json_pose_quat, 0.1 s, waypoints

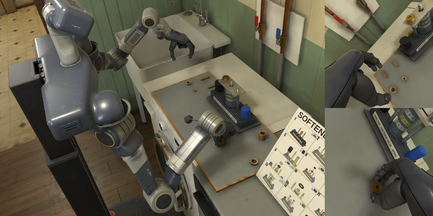R 470 -145 880, 0 0 -100, 77 64 0, 23, tips 15 28 124, 24 67 126, 6 66 125, -10 41 64, -21 40 58. L 505 252 1065, 0 0 -100, -97 26 0, 60, tips 15 -9 124, 24 -84 125, 7 -85 126, -10 -40 66, -21 -40 59. Base. Camera 44 -940 1839, 20 74 -64, 92 -37 -15
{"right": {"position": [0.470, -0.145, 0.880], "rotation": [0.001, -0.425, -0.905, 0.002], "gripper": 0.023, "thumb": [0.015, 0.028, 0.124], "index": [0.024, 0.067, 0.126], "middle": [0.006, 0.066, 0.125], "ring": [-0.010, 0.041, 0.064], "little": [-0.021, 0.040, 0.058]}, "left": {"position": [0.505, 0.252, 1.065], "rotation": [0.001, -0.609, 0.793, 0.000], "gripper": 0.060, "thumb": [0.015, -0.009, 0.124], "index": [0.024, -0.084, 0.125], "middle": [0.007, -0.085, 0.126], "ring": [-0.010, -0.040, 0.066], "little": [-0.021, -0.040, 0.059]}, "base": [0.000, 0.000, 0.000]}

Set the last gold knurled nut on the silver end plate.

{"right": {"position": [0.470, -0.145, 0.907], "rotation": [0.001, -0.427, -0.904, 0.001], "gripper": 0.009, "thumb": [0.015, 0.034, 0.122], "index": [0.024, 0.064, 0.124], "middle": [0.006, 0.061, 0.123], "ring": [-0.010, 0.041, 0.061], "little": [-0.021, 0.040, 0.056]}, "left": {"middle": [0.007, -0.084, 0.126], "ring": [-0.010, -0.041, 0.065], "little": [-0.022, -0.040, 0.059]}}
